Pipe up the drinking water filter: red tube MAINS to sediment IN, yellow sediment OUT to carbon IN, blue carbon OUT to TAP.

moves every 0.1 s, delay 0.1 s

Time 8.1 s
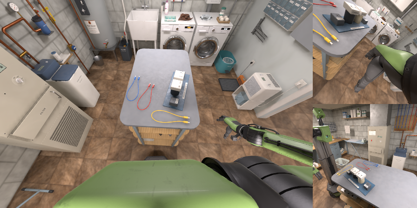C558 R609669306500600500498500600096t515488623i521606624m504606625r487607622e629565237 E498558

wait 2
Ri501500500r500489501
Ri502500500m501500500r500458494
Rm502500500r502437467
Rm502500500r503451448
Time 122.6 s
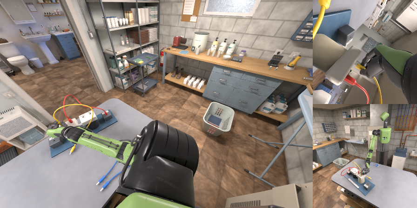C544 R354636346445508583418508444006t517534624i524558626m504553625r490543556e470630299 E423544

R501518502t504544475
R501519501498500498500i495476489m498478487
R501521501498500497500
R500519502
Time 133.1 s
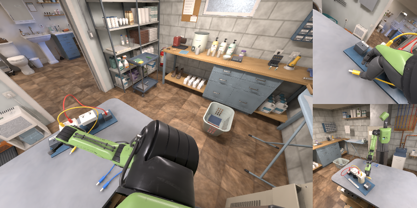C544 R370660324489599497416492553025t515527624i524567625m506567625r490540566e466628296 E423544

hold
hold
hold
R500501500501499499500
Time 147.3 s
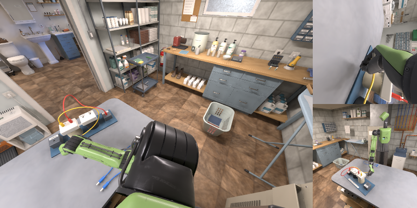C544 R375667326481573566412517456000t516547623i524551626m506548624r490541560e474634290 E423544

Rt499502499i499496498r500501500
R500500500499501500500t499502499i499496499m500501500r500500502
R499500500496504501500t499494501i500504500m500507501r500499504
R498500500493508503500t499482501i501513500m501518501r500499505
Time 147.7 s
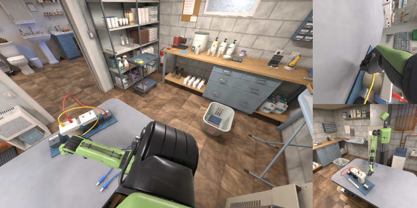C544 R375667326481573566412517456000t516546624i525552626m506549624r490542558e474634290 E423544

R497501499488512504500t499475501i500518500m500520501r500499505
R496501499485516505500i500516499m500517500r500499504
R495500499483518505500i498509500
R495500499482519505500i499504500r500500501
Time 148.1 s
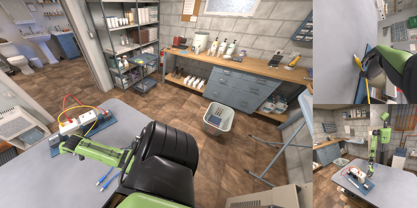C544 R374668325487582556405506470030t516524625i525569626m507570626r490540565e473634291 E423544

R495501498482520505500
R496501498482520506500
R496501499482520506500
R496502499482520505500
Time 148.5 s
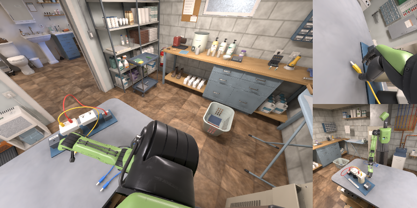C544 R373668324493592538400495495037t515521625i524573626m507574625r490540566e470632293 E423544

R496502499483520505500
R497502500483520504500
R497501501484520504500
R497501501485518504500
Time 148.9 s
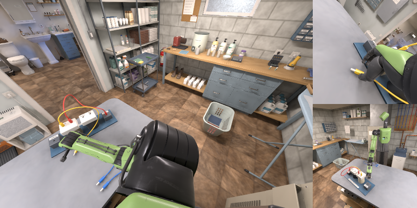C544 R371669323493599512405490530038t515520625i524573626m507574625r490540566e469631294 E423544

R498502500489514503500
R498501500493509502500
R499500501497505501500
hold
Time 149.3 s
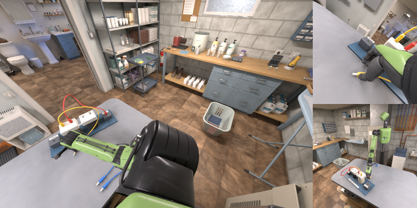C544 R370670322490599496414493551038t515520625i524573626m507574625r490540566e467630295 E423544

R500500500500500500500
hold
hold
R503500498504494496500t500504500i500496500m500498500
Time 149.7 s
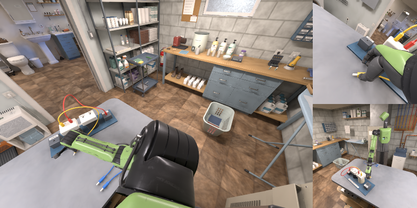C544 R370670322489599496415493552038t515520625i524573626m507574625r490540566e467630295 E423544

R506499496508488492500t500506500i500494500m500495500
R508497495509485491500
R507497495508486491500t500504499i499497499m500499499
R505499497505491494500t499501500i500500499m500498500
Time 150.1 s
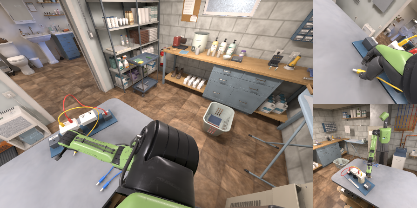C544 R373669321500600505407498537027t516526625i524567626m507569625r490540566e467630294 E423544

R501500499502496498500
R500500499i500501500
hold
R500500500t500502500i500498501m500498500
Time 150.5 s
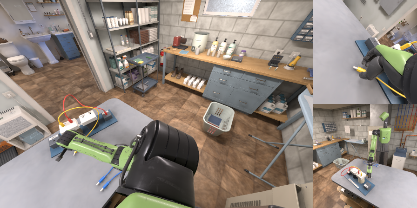C544 R374669321503600508405500531026t515526625i524568625m507568625r490540566e466630294 E423544

R501503501499502500500t501507498i500498500m500497499
R502505502t500501500i500498500m500498500
R502507502499502500500
R501508502
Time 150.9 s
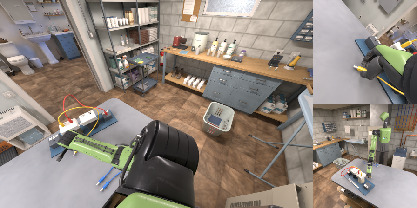C544 R374670321503600507405500533020t515530624i524566625m507565625r490540566e467630294 E423544

R501506501
R500503501
R500501500
hold
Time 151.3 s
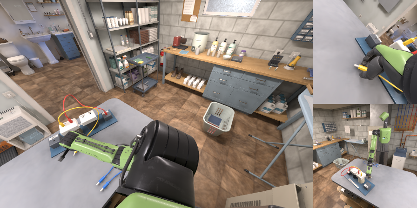C544 R374673322503600507406501534022t515528625i524566625m507565625r490540566e467630294 E423544

hold
R500500500t500505500i500495500m500495500
hold
Rt500506500i500495500m500495500
R500500500t500505500i500495500m500495500
